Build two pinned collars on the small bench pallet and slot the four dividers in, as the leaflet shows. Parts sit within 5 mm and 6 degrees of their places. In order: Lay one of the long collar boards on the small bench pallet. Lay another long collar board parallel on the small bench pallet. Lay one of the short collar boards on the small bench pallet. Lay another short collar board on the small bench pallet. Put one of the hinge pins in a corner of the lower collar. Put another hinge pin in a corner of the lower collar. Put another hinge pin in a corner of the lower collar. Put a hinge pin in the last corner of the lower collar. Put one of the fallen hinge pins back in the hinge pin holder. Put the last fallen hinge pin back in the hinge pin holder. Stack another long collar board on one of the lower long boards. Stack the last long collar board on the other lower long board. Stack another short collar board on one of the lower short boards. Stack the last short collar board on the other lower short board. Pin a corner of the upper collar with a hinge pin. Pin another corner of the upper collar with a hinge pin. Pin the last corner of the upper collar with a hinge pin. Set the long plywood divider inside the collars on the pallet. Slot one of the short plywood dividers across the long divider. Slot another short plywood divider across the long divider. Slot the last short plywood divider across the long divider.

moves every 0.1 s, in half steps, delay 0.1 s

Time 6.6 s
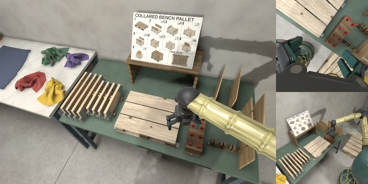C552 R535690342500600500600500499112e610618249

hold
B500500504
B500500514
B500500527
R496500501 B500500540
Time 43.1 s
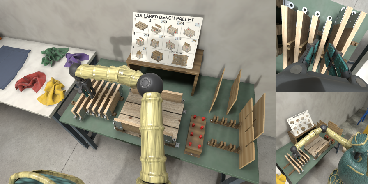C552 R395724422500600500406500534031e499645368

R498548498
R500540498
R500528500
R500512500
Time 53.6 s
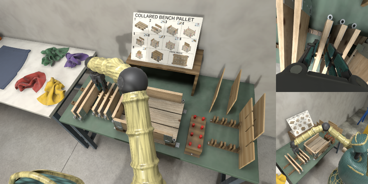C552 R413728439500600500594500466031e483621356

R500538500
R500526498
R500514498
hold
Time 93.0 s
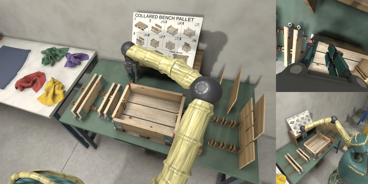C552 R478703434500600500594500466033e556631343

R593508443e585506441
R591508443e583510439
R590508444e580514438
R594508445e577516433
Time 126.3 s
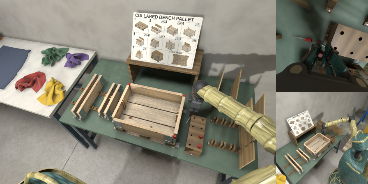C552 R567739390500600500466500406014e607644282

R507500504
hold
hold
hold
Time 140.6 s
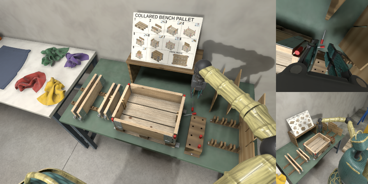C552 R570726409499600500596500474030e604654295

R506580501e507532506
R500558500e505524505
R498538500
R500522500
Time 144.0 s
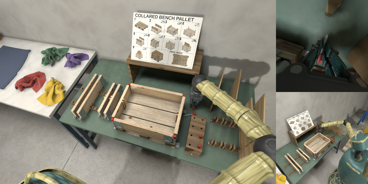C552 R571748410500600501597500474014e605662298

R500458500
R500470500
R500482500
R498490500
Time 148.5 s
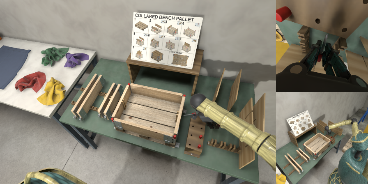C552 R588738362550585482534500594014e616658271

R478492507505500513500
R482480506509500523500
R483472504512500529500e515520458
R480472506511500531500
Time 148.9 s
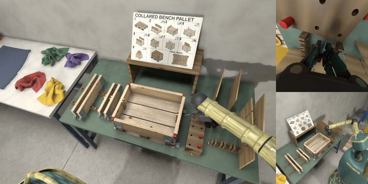C552 R584735363537592487534499594014e617659266

R477474509511500533500
R475476511513500534500
R474480508513500534500
R476484507513500534500
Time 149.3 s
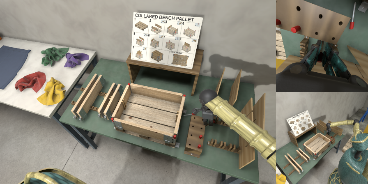C552 R579730365514599495534500594014e620663259

R482482506510500527500
R491478504506500518500
R498474502502500509500
R502476498
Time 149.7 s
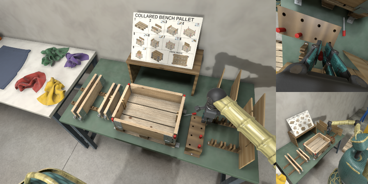C552 R577726366499600500534500594014e621665254

R502482498
R502490498
hold
hold
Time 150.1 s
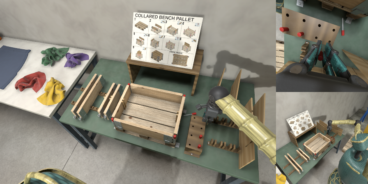C552 R578723366499600500534500594013e621664253

R498498500
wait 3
R494490499500500498500
R484484496499500496500e499498506
R463488492
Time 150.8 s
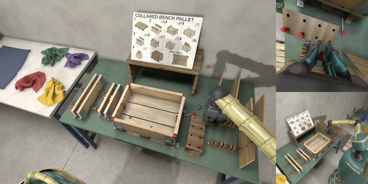C552 R577722366501600500534500594013e621664254

R447500488
R450502487
R461502489
R477500495
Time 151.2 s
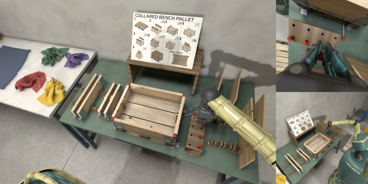C552 R566722363502600500534500594013e620662256

R486500497
hold
hold
hold
R505502497
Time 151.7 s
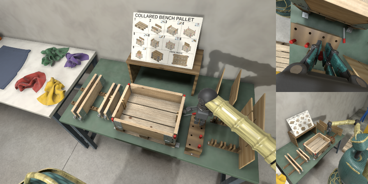C552 R565722363501600500534500594013e620662256

R512504492
R514508493
R510512494
R503514497500500498500
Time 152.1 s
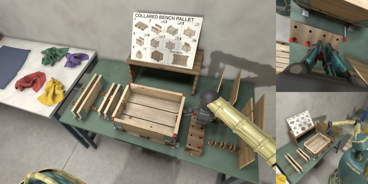C552 R568724361501600500534500594013e621663254

R500514498
R500516500
R500520500
R498524500
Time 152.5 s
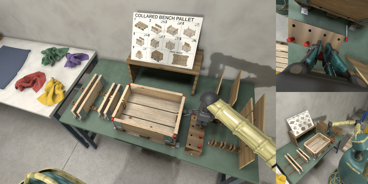C552 R568727361502600500534499594013e621664254

R498528500
R498532500e503516503
R498532500
R498530500
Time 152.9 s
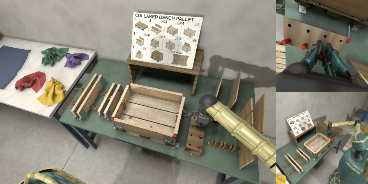C552 R568735361502600500534499594013e621667255

R498524500
R498516500
R498508500
hold
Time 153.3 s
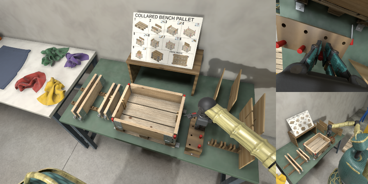C552 R568738361502600500534499594013e622668255

R498500500
hold
hold
R498500500500500500512
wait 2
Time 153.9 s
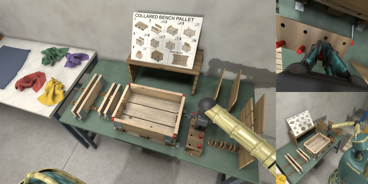C552 R568739361502600500534499594023e622668255

hold
hold
hold
R500486500
R500472500
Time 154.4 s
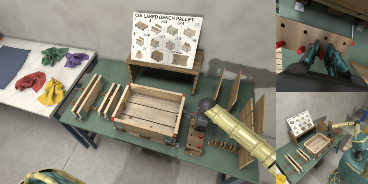C552 R568739361502600500534499594026e622667255

R498450500500502500500
R498438502500506500503
R500444508500516500500
R503464513500528500500e496490509
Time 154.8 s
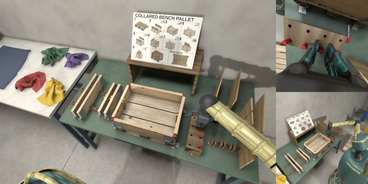C552 R568728361502600500537499593029e621664254

R504488519500544500500e496496516
R505502524500556500500
R504506530502566500500
R505508534502574500500
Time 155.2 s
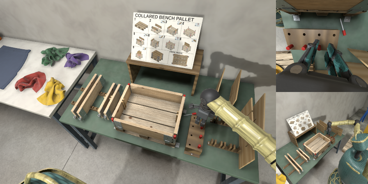C552 R569726366501600500567499574029e620662258

R507510532500578500500e492488527
R507508534500580500500e491490529
R505508534502578500500e492492527
R505508534502578498500e492492527
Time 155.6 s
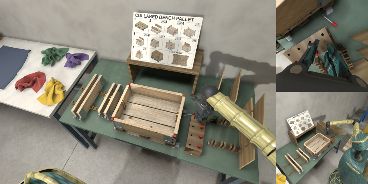C552 R571728373501600500597500525029e618659264

R507508532502578498500
R507508532502578500500
R507508534502580500500
R507508532500578500500e490492526
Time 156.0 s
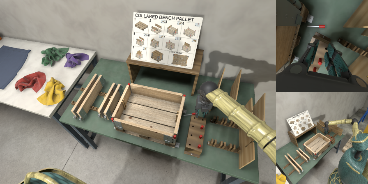C552 R573730381500600500592500461029e615656270

R507508534500578500500e490494528
R505510532500578500500e487490530
R506508530500572500500e488488526
R504506528502562500500e492494519
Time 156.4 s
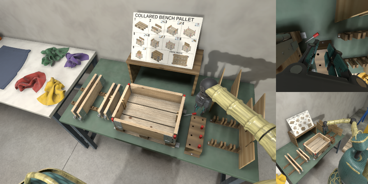C552 R574732388500600499562499421029e613655277

R503504523502552500500
R505506522500540498500
R505506524500526498500
R503508525500514500500
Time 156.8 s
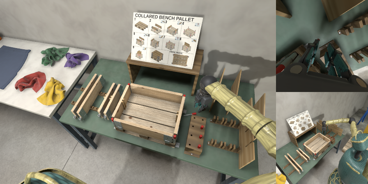C552 R575733393500600500530500405029e610653281

R503516521500508500500
R503524513
R501520506
R498510502
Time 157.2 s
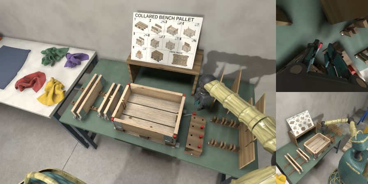C552 R576737397500600499525499403029e609653285

R498502500e505510497
Re505508495
hold
hold
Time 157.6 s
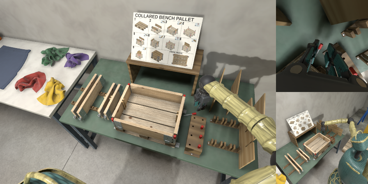C552 R576738397500600500526500403029e610655284

hold
hold
R494510499
R490524498
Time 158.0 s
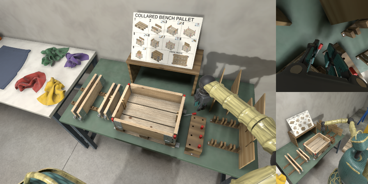C552 R576738397500600500526500403029e610655285

R484542498502502500500
R480550498502504500500
R482548496e500516510
R488540497500502500500e503520507
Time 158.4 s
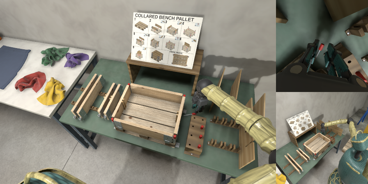C552 R572747396500600500524500403029e609657287

R494534499
R498530500
R498528500
R498526500
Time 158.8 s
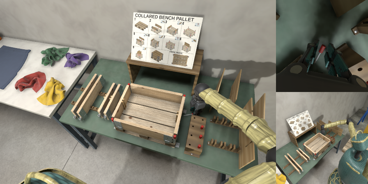C552 R571755396500600500523500403029e609660288

R500518500
R500510500
hold
hold
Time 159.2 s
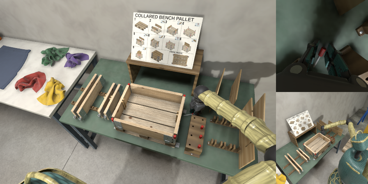C552 R571758396500600500523500403029e609661289

R498500500500500500481
hold
hold
hold
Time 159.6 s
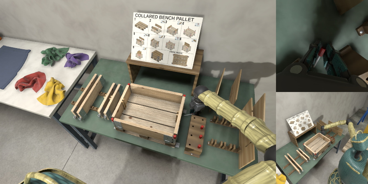C552 R571759396500600500523500403014e609661289

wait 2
R500490500
R500478500
R498462500
R498450500e503490488
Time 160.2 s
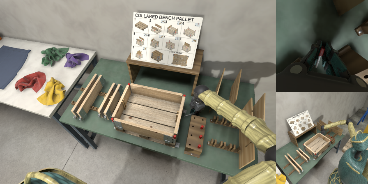C552 R571756396500600501523501403014e609659288

R498444500
R500446500
R500458502
R498470502
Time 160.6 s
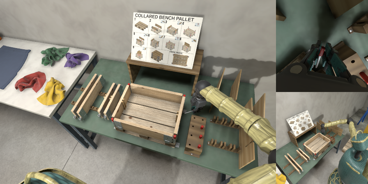C552 R571744396500600501523501403014e609656286

R498482500
R500490500
R500496500
hold
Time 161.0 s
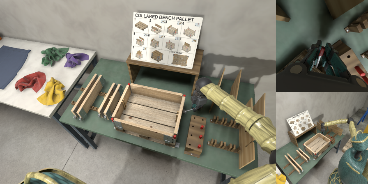C552 R572741396500600500523500403014e609654285

hold
R500496500502496498500
R500492500507488497500
R504486501511480496500
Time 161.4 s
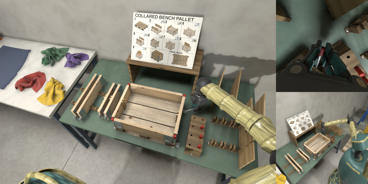C552 R572740396501600502527502404014e610654284

R506482501514472493500e515508469
R506480499516468491500
R508480500517468489500
R506478501517468489500
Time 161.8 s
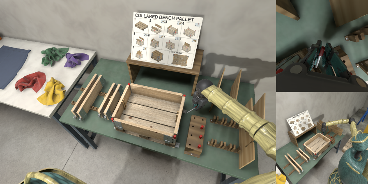C552 R573737396505599515548510413014e612655278

R506480501515468487500
R506480501513470487500
R506480501513470487500
R508480502514468485500
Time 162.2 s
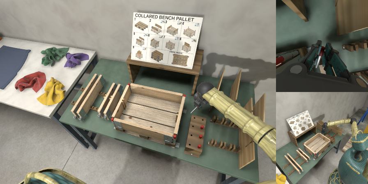C552 R575733397509596527568513428014e614655272

R508478502514468483500e513512468
R506478499514470483500
R506480499514472483500
R506480501513470480500
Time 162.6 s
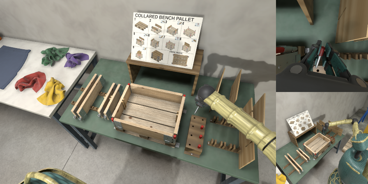C552 R577728397514591539584510447014e617657266

R506482501511472480500
R506490501510476482500
R504506501509480486500
R502530500506488491500
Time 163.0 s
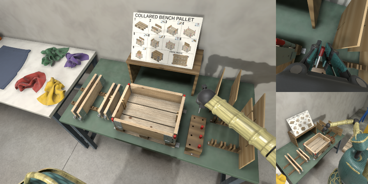C552 R578726397517585549593502464014e618658261

R500548498
R497542493
R495522487498500500500
R492500482489500504500
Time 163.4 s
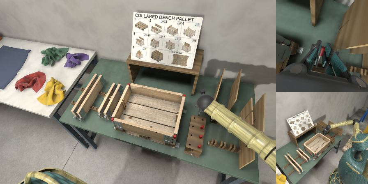C552 R578735396518585550594501466014e619661261

R491486484478500507500e495490511
R492480482469500511500
R490480479464500512500
R490480479464500514500
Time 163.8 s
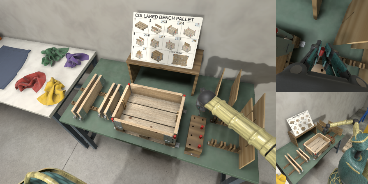C552 R577731392511594533594500466014e617657264

R490484479462500514500
R491488477464500512500
R491492477467500511500
R493488484475500509500
